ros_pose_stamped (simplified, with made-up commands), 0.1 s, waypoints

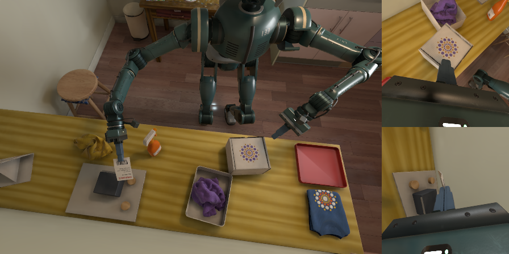R 591 -544 212, 88 12 -46, 46 5 89, 0. L 505 104 224, 32 -56 -76, -86 -51 0, 0. Base. Camera 817 -256 979, -43 0 -90, 1 100 0
right_pose: {position: {x: 0.5905, y: -0.5436, z: 0.2123}, orientation: {x: 0.566, y: 0.640, z: 0.393, w: 0.340}}
right_gripper: {position: 0.0001}
left_pose: {position: {x: 0.5047, y: 0.1045, z: 0.2244}, orientation: {x: 0.815, y: -0.466, z: 0.297, w: 0.173}}
left_gripper: {position: 0.0000}
base: {forward: 0.0000, left: 0.0000, turn_left: 0.000}

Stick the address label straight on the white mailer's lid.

right_pose: {position: {x: 0.5847, y: -0.4712, z: 0.2481}, orientation: {x: 0.486, y: 0.699, z: 0.435, w: 0.295}}
right_gripper: {position: 0.0000}
left_pose: {position: {x: 0.5065, y: 0.1013, z: 0.2193}, orientation: {x: 0.815, y: -0.466, z: 0.297, w: 0.173}}
left_gripper: {position: 0.0035}
base: {forward: 0.0004, left: -0.0001, turn_left: -0.001}
